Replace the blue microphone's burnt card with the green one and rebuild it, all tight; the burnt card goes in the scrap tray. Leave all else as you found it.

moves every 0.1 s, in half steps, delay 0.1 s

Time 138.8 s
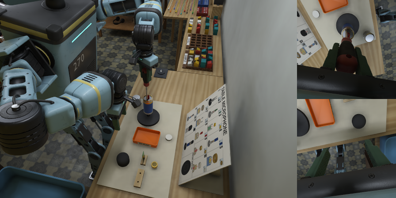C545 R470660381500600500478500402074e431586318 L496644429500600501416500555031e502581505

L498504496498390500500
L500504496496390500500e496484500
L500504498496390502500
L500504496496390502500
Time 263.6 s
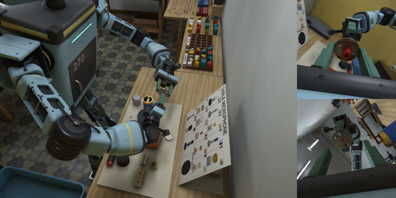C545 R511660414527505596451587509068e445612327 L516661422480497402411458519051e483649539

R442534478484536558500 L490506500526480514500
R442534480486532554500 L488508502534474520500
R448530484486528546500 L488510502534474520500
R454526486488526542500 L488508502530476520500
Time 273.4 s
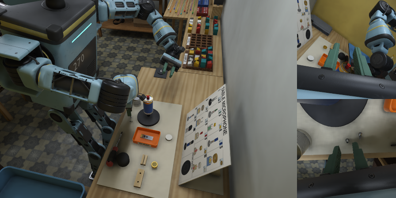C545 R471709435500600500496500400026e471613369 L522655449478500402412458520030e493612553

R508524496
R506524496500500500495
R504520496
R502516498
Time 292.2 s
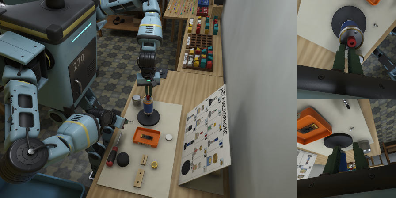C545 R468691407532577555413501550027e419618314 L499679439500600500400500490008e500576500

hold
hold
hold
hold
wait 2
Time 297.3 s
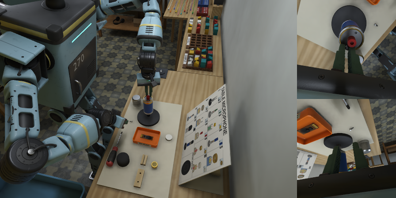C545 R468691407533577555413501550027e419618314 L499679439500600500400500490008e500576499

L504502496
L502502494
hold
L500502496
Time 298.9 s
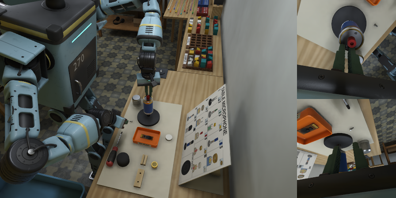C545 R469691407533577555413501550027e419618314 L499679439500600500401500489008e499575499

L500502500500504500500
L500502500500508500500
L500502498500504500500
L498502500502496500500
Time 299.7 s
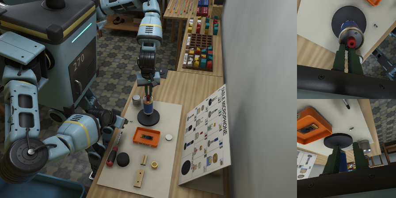C545 R469691407533577555413501550027e419618314 L499679439500600500401500488008e499575499

hold
L500502502500498500500
L500502502500492500500
hold
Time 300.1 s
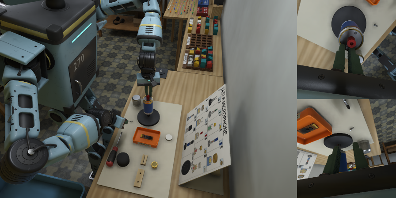C545 R469691407533577555413501550027e419618314 L499679439500600499401500489008e500576499

L502502502502502500500
L502502502502506500500
L502502502500506500500
L502502500500500500500
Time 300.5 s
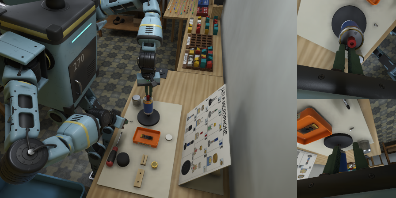C545 R469691407533577555413501550027e419618314 L499679439500600500400500491008e500576499

L502502500500494500500
L502504500500494500500
L502502498
L500502498500504500500
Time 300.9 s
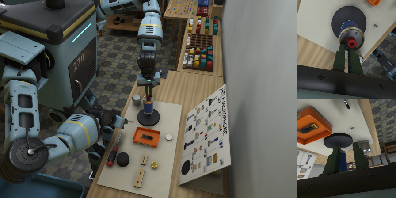C545 R468691407533577555413501550027e419618314 L499679439499600500401499488008e500576499

L500502498500508500500
L498502498500504500500
L498502500500496500500
L496502500500492500500
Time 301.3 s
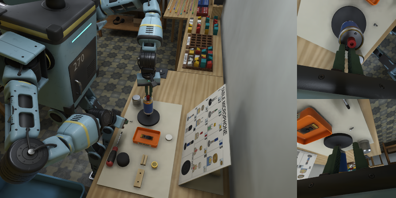C545 R469691407533577555413501550027e419618314 L499679438500600500400499490008e500576499

L496502502500496500500
L498502502500504500500
L498502504500508500500
hold
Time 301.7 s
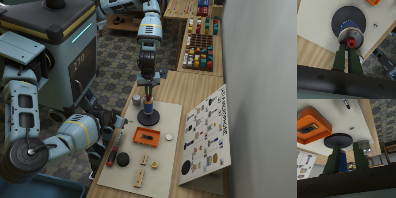C545 R469691407533577555413501550027e419618314 L499679439500600499400500491008e500576499

L498502504502496500500
L500504504502492502500
L502502504
L502502502500502500500
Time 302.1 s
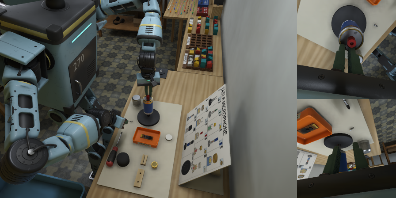C545 R469691407533577555413501550027e419618314 L499679439499600500401499488008e500576499

L504502502500506500500
L504502500500506500500
L504502498502500500500
L504502498502494500500
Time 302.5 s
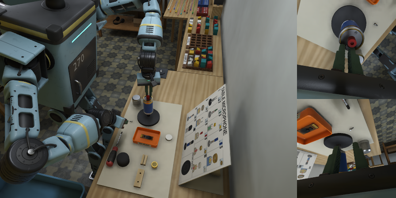C545 R468691407533577555413501550027e419618314 L499679439499600500400499491008e500576500

L502502498500494498500
L502502498500498498500
L502504498500506500500
L502502496
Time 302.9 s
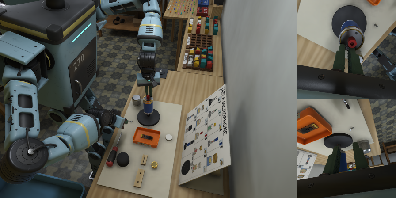C545 R469691407533577555413501550027e419618314 L499679439499600500400499490008e500576499

L500502498
L500502498500496500500
L500502498500492500500
L500502500498496500500
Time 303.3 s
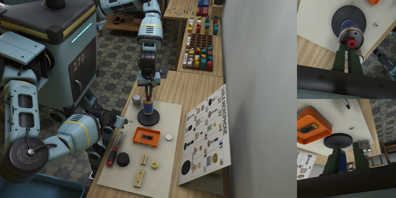C545 R469691407533577555413501550027e419618314 L499679439499600501401499489008e500576499

L500502500498504500500
L500502500500508500500
hold
L498502500500496500500
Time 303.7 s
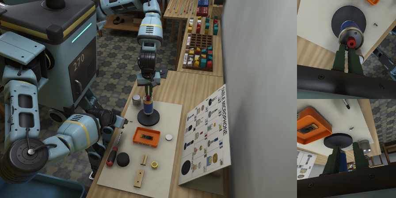C545 R469691407533577555413501550027e419618314 L499679439499600500400499492008e500576499

L500502500500492500500
L500502502
L500502502500504500500
L502502500500508500500
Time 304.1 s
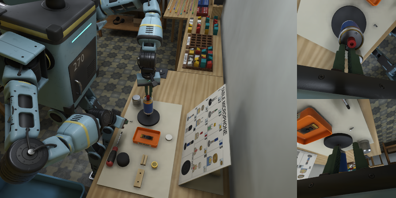C545 R469691407533577555413501550027e419618314 L499679439499600500401499490008e500576500

hold
L502502500500498500500
L500502500500492500500
L500502498
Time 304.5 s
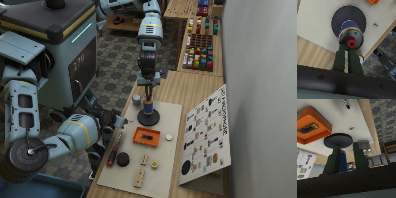C545 R469691407533577555413501550027e419618314 L499679439499600500401499489008e500576500

L500502498500502500500
L500502500500506500500
L498502498500506500500
L498502498500500500500
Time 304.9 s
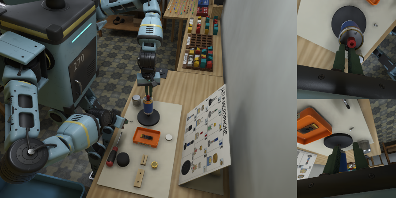C545 R469691407533577555413501550027e419618314 L499679439499600500400499491008e500577499

L498502500500494500500
L498502500500494500500
L498502502500500500500
L498502502500506500500
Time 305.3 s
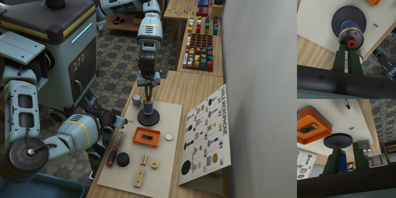C545 R469691407533577555413501550027e419618314 L499679439500600500401500489008e500576499

L500502502500506500500
hold
L500502502500496500500
L502502502500492500500
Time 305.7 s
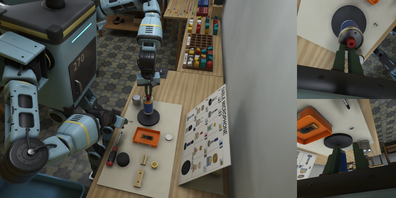C545 R469691407533577555413501550027e419618314 L499679439500600500400500490008e500576500

L504502502
L504502500500504500500
L504502500500508500500
L504502498
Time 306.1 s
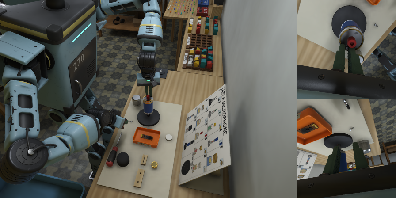C545 R468691407533577555413501550027e419618314 L499679439500600500400500491008e500576500

L504502498500496500500
L502502496500492500500
hold
L500502496500502498500
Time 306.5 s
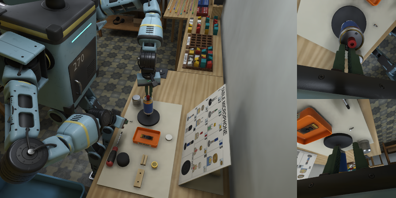C545 R468691407533577555413501550027e419618314 L499679439499600500401499488008e500577500

L500502496500506498500
L500502496500506500500
L498502498498500500500
L496500498498494500500
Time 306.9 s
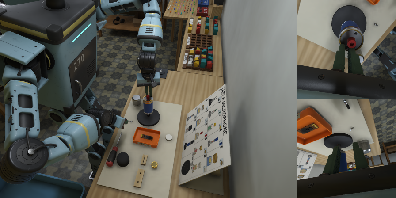C545 R469691407533577555413501550027e419618314 L499679438500600500400500491008e500577499

L496500498500494500500
L498502500500500500500
L498502502498506500500
L498502502500506500500
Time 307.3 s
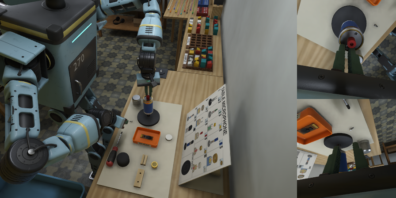C545 R469691407533577555413501550027e419618314 L499679439500600500401500489008e500576499

L500502502500502502500
L500502502500496502500
L502502502500492500500
L502502502500498500500
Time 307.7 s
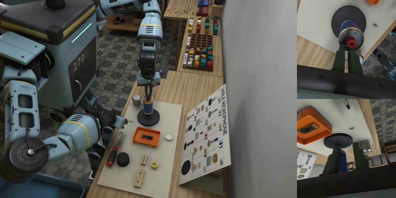C545 R469691407533577555413501550027e419618314 L499679439500600500401500488008e500577500

L502502500500504500500
L502502500500506500500
hold
L502502500502496500500
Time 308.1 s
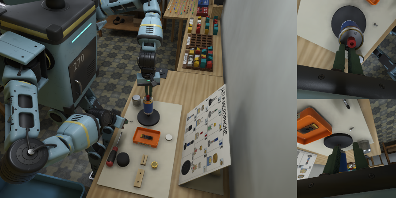C545 R469691407533577555413501550027e419618314 L499679439499600499400499491008e500577500

L502502498502492500500
L502502500500496500500
L500502500498504500500
L500502498500508500500
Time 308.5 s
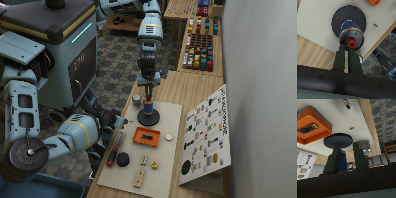C545 R469691407533577555413501550027e419618314 L499679439499600500401499489008e500577500

hold
L500502500500498500500
L500500500500492500500
L498502500
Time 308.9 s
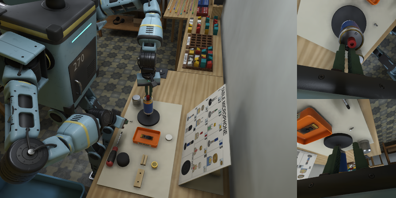C545 R469691407533577555413501550027e419618314 L499679439499600500401499490008e500577500

L500502498500502500500
L500502500498508500500
hold
L500500500500500500500
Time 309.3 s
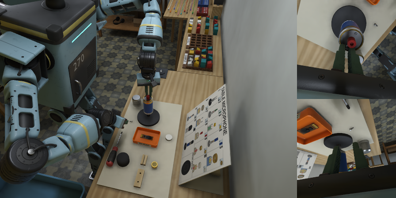C545 R469691407533577555413501550027e419618314 L499679439500600500400499491008e500577500

L500502500500494500500
L502502500500494500500
hold
hold
